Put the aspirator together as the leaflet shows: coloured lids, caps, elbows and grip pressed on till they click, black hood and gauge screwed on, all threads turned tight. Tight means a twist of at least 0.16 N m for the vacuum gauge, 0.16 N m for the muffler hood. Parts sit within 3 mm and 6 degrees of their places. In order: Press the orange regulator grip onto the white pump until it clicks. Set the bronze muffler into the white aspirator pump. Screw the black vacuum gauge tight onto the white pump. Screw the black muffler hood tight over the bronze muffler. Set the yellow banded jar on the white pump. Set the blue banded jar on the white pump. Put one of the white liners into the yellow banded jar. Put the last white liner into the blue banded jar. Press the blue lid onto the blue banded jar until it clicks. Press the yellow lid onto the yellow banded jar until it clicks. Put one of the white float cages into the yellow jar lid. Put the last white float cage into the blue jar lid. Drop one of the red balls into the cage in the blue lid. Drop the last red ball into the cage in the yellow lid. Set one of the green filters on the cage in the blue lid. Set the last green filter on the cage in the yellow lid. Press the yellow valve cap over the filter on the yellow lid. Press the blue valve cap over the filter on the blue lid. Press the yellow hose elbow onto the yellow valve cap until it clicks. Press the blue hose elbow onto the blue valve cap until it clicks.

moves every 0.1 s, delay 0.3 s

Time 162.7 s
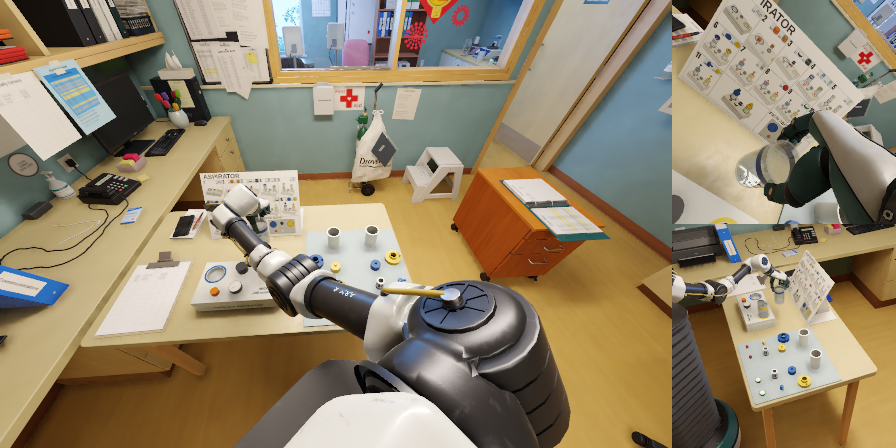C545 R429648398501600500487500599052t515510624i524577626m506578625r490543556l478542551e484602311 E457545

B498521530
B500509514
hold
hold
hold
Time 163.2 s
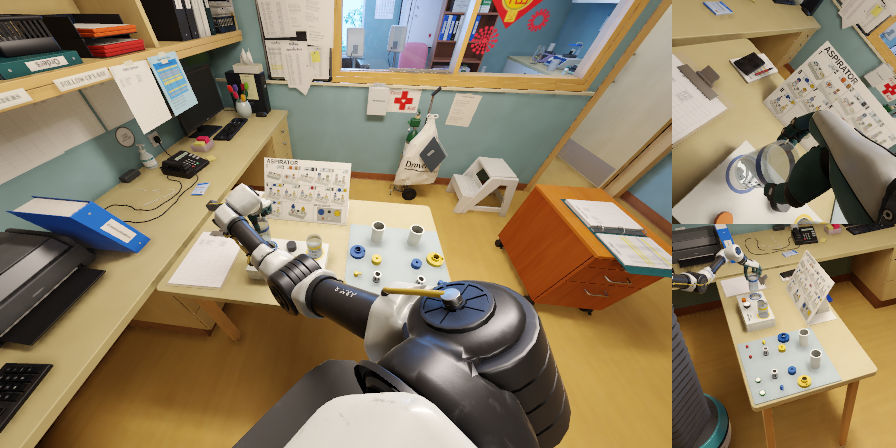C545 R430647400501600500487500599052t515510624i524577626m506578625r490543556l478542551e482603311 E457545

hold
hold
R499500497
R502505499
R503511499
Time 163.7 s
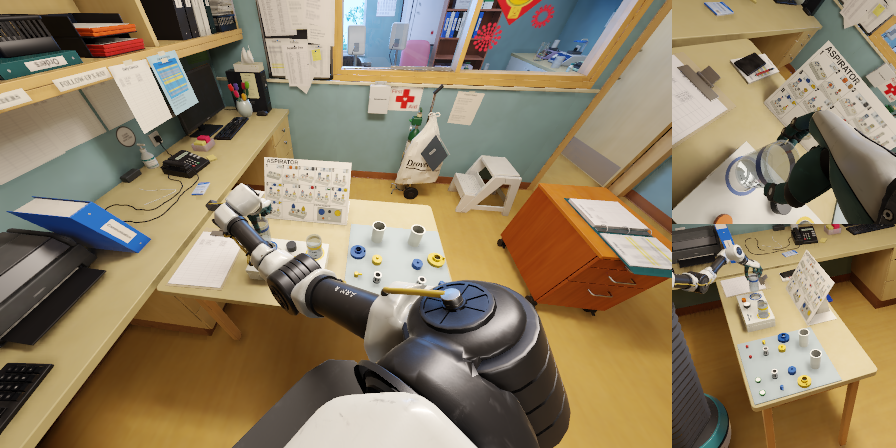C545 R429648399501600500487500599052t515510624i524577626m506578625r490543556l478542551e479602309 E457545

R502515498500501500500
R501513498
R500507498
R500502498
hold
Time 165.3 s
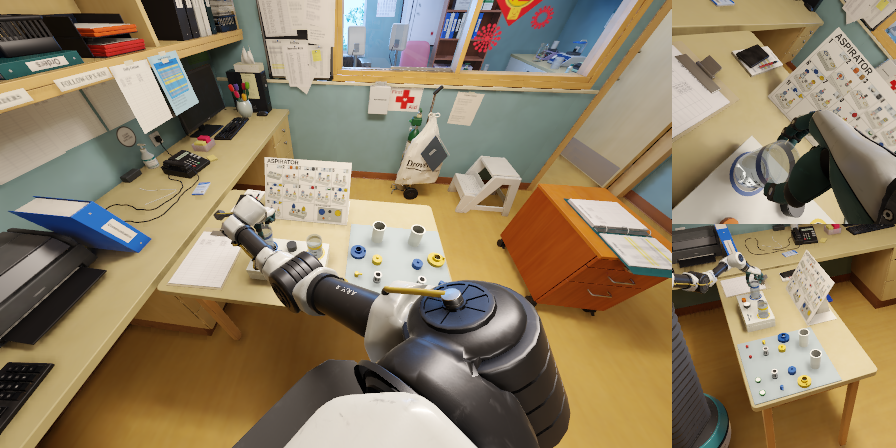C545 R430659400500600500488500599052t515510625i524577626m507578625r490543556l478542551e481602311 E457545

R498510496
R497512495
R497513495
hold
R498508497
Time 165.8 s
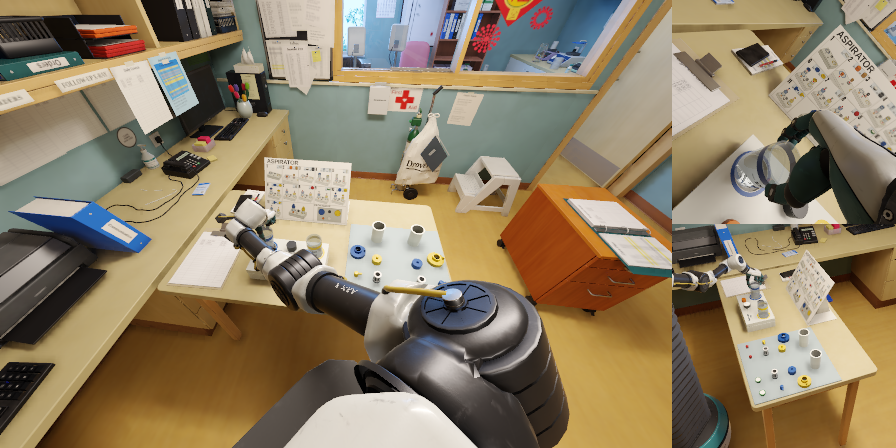C545 R430662401499600501488499599052t513509624i523576625m506577625r490543556l478542551e480601312 E457545

Rt505524497i499490498
hold
hold
R499505496
R499501496t506525497i499491499m500491498
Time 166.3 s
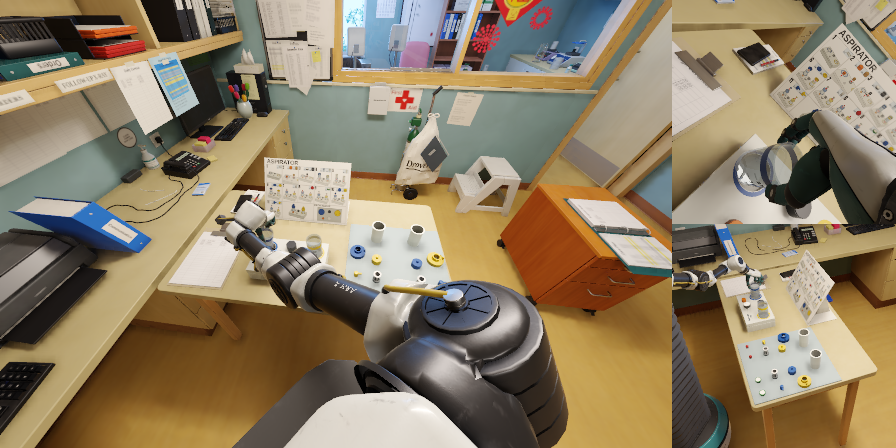C545 R429663401500600501488499599052t513509624i523575625m506577625r490543556l478542551e479600313 E457545

R498494496
R498486497
R499479497
R500476498
R501484497t500524497i499488498m500490498
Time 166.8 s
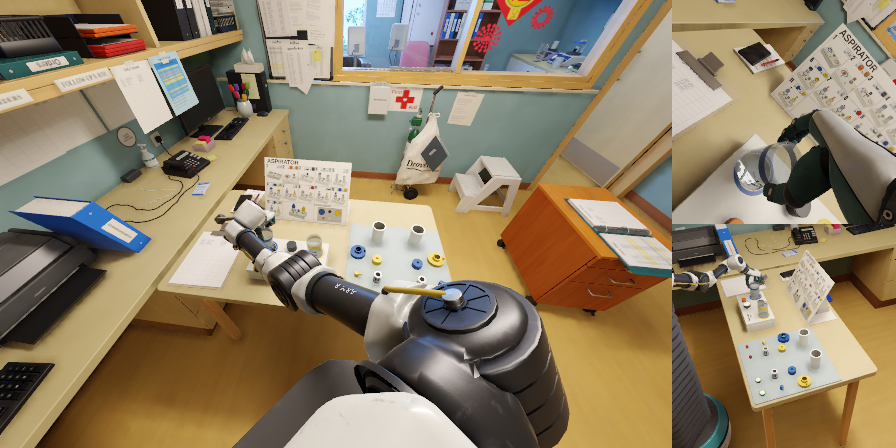C545 R430662400500600500488500599052t517510624i523576625m506577625r490543556l478542551e480601311 E457545

hold
hold
hold
hold
hold
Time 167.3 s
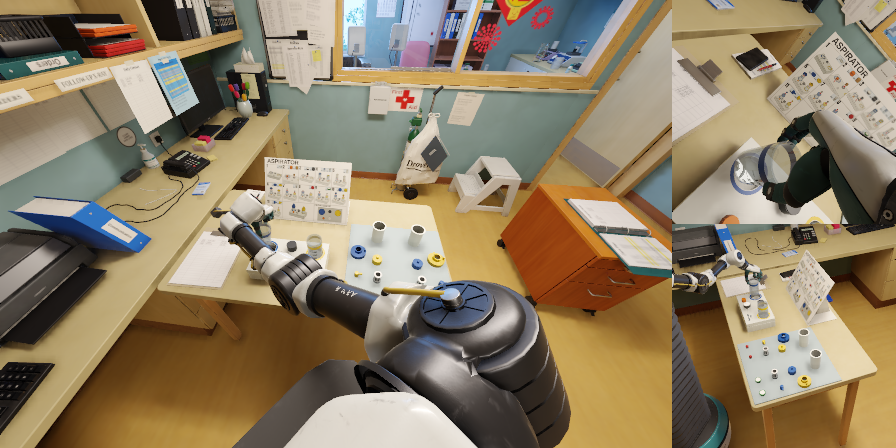C545 R430655399500600500488500599052t517510624i523576626m506578626r490543556l478542551e480603310 E457545

R500499499500499498500t499523497m500489497
R501500499500499497500
R501502499500498495500
R501504499500498494500
R500503499500497494500
R501502498500498495500
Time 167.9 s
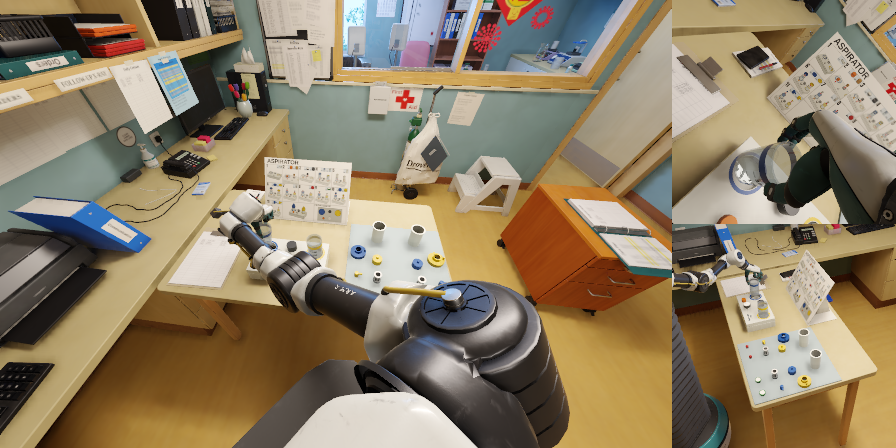C545 R430656400503600500487501599052t515510624i523576626m506578626r490543556l478542551e480602311 E457545

hold
hold
hold
R500502498
R501506497
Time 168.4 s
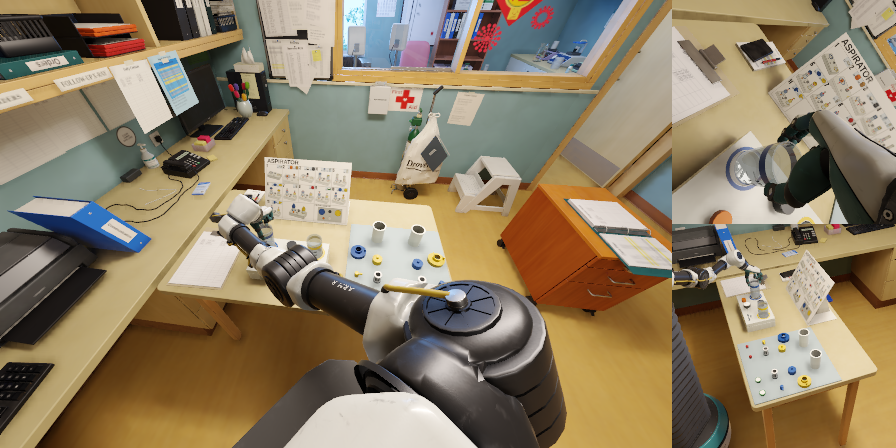C545 R431658400510599500484502599052t515510624i523576626m506578626r490543556l478542551e478598312 E457545

R501507497
R501507498
R500506499
R499506499
R498505499
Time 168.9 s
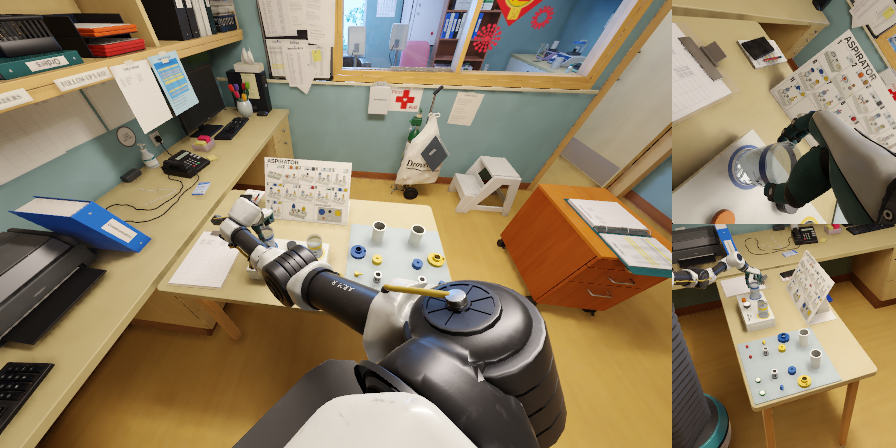C545 R431661399510599499484502599052t515510624i523576626m506578626r490543556l478542551e478598312 E457545

R496505499500500501500
R496504499
R496503498500500502500e492472511
Re494480508
hold
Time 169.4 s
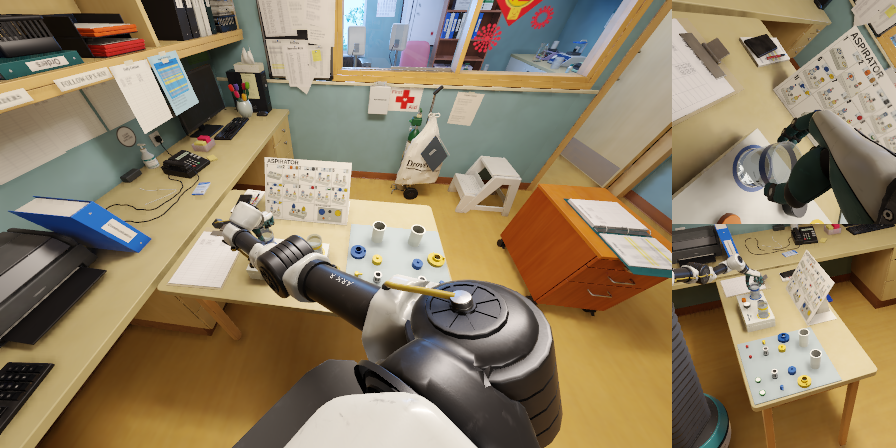C545 R430665400510600499484502599052t515510624i523576626m506578626r490543556l478542551e476593314 E457545

hold
hold
Rt501512499i500494499m500494499
R500497498t499500500i500499500m500499500e502507498
Rt500498500i500502500m500502500
R500497498t500496500i500505500m500504500
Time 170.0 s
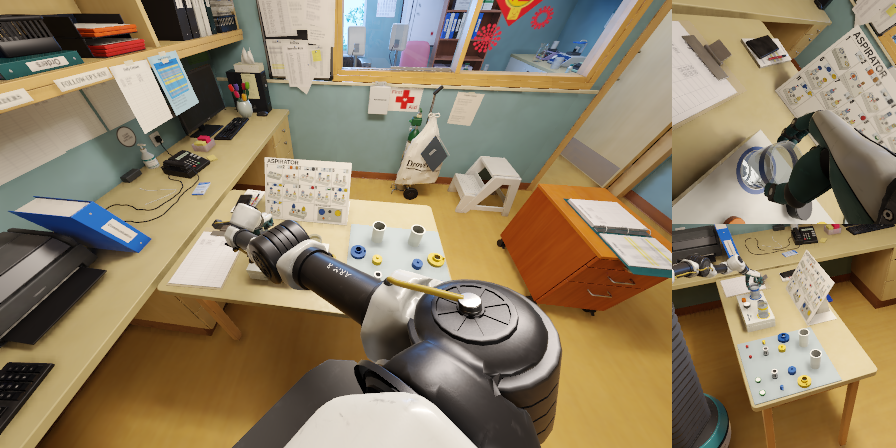C545 R429666400509600499484502599052t515510624i523576626m506578625r490543556l478542551e474585317 E457545

R501493499501500501500t501492500i500514500m500512500r500499502l500499501
R501488499501500502500t501489500i500516500m500515500r500496503l500499503
R502483497500500503500t500495500i500511500m500511500r500499505l500499503
R504472498500501503500m500504500r500499504l501498506
R508466499500501503500t500502500r500502505l500500503
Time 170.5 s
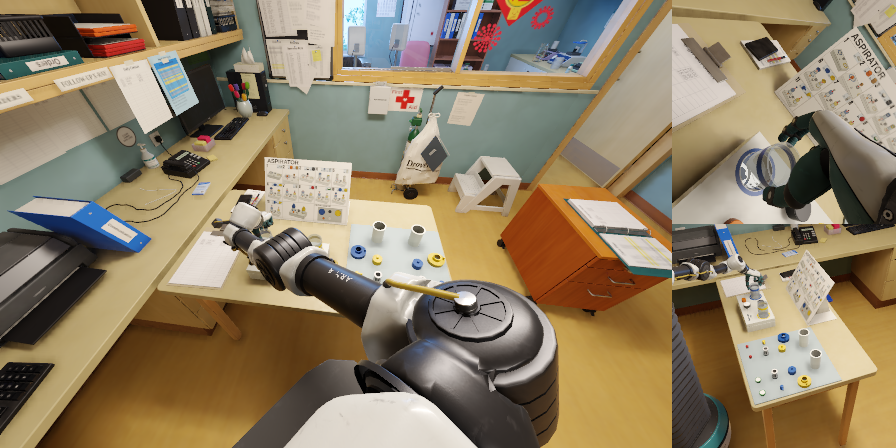C545 R429664400508600500484501599068t515503624i524586626m506586626r490542557l478541552e475589316 E457545

R523468501501502504500t500502500r500499505l500501503
R540476502501503504500r500499504l500500502
R553486504500505502500r500499503l501499503
R556492506500506501500
R557498506500506500500
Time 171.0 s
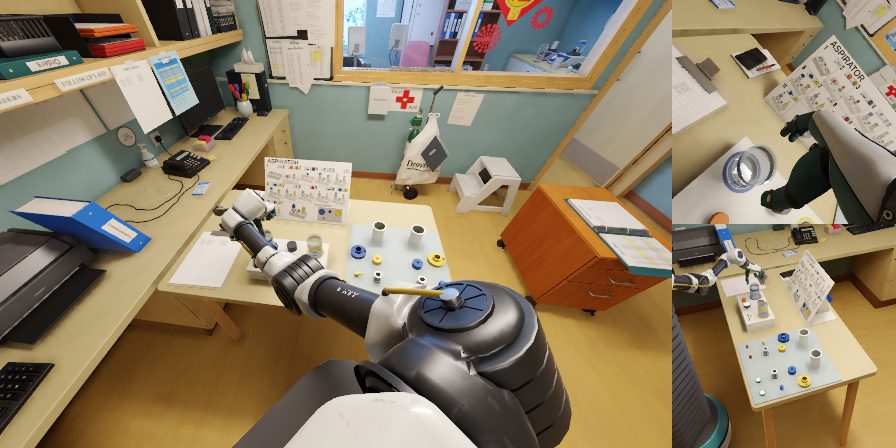C545 R435652400502600500486500599078t515500624i524593626m506593626r490541564l478541557e482604310 E457545

R556501505500506500500
R556503505500506500500
R556504505500506500500
R557504505500506499500
R556504505500506499500
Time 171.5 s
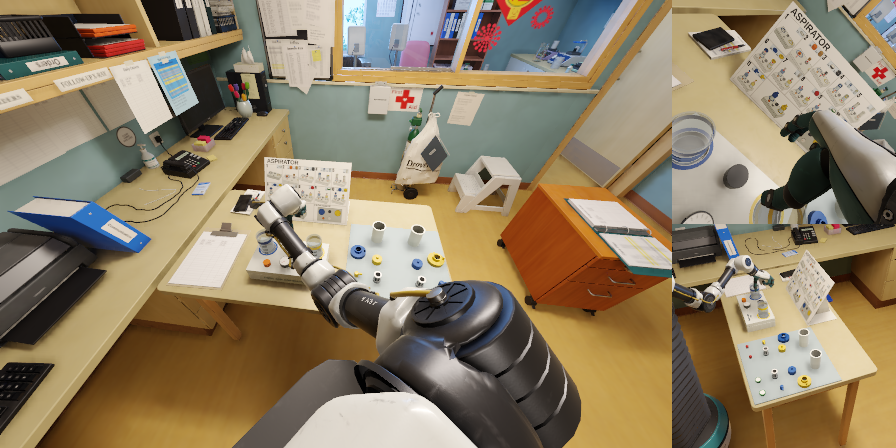C545 R462650403500600501496499600077t515501624i524593626m506593626r490540566l479539560e500617309 E457545

R557504505500506500500
R556504505500506500500
R556504505500506500500
R556504505500506500500
R556504505500506500500
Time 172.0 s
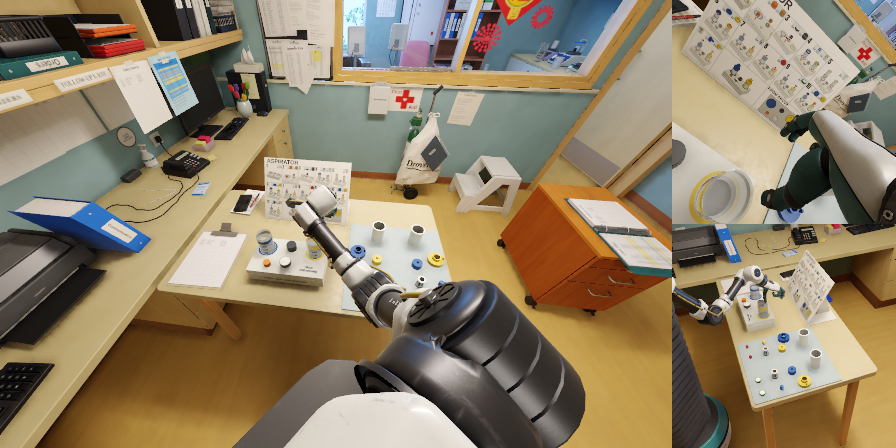C545 R491654406500600501506499600077t515501624i524593626m506593626r490540566l479539560e523622310 E457545

R556503505500506500500
R555504505500506500500
R555504505500505500500
R556504505500505500500
R556504505500506499500
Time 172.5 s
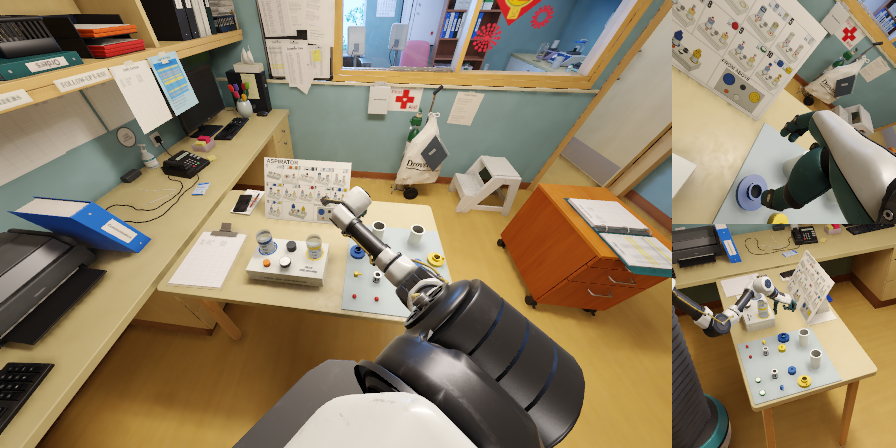C545 R519657408500600500517500599077t515501624i524593626m506593626r490540566l479539560e548618311 E457545

R557504505500506499500
R556504506500506500500
R556504506500506500500
R556505505500506500500
R555505505500506500500
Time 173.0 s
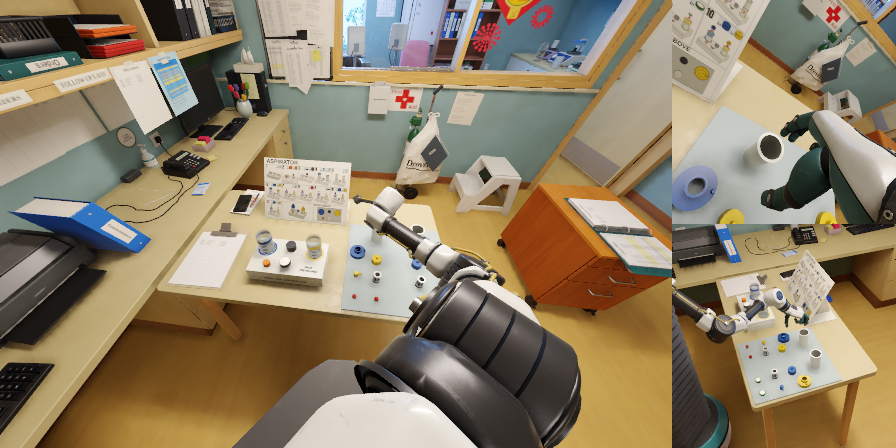C545 R547660411500600500526500597077t515501624i524593626m506593626r490540566l479539560e570606312 E457545

R554506505500506500500
R552507505500505499500
R547509504501504499500
R535509503501503499500
R521508501
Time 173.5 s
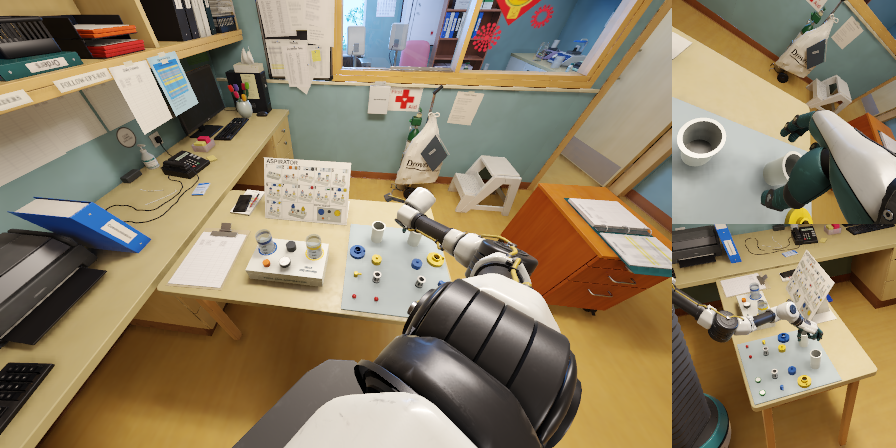C545 R575664414499600500536501593077t515501624i524593626m506593626r490540566l479539560e580595312 E457545

R508504499
R502501498
R499499498500500500500
hold
hold
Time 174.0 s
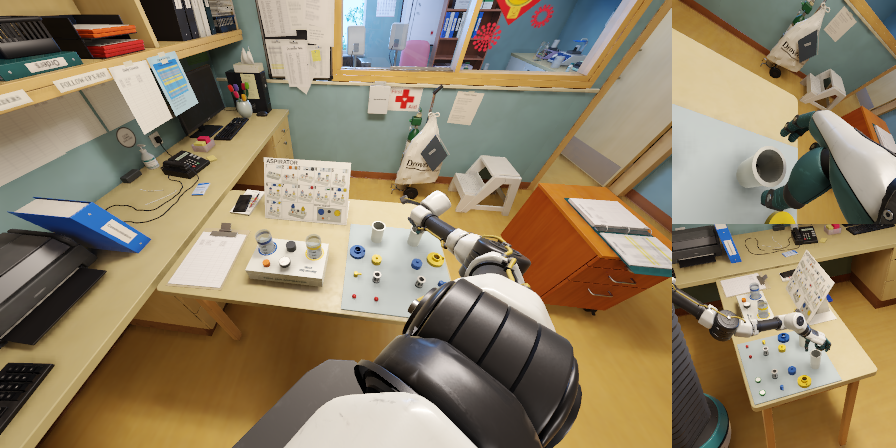C545 R588668415500600500539500592077t515501624i524593626m506593626r490540566l479539560e578596314 E457545

R499501498t500505500i500497500m500495500
R499504499
R498507499t500505500i500497500
R498508499t500505500i500497500m500495500
R498509498t500505500i500497500m500495500
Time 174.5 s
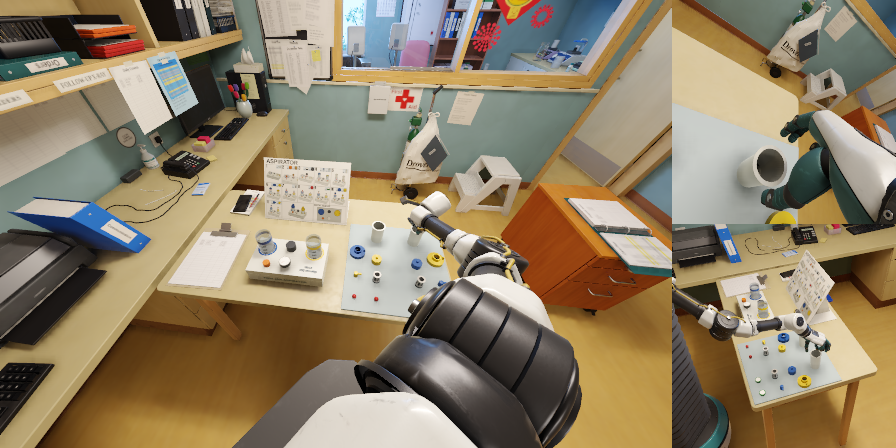C545 R588669415500600500539500592073t515503624i524592626m506591626r490540566l479539560e577597314 E457545

R499509498i500497500m500495500
R498508498t500504500i500496500m500495500
R499506498t500504500m500495500
R498502498t500504500i500496500m500494500
R499500498t500504500i500496500m500494500
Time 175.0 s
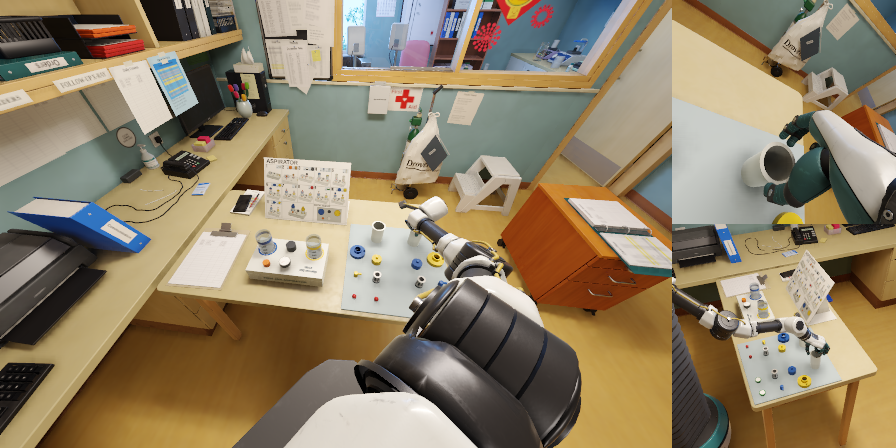C545 R588675416500600500539500592061t515510624i524587626m506583626r490540566l479539560e572601315 E457545

Rt500504500i500496500m500494500
Rt500499500i500496500m500500499
Ri500495500
Ri500495500
Ri500495500
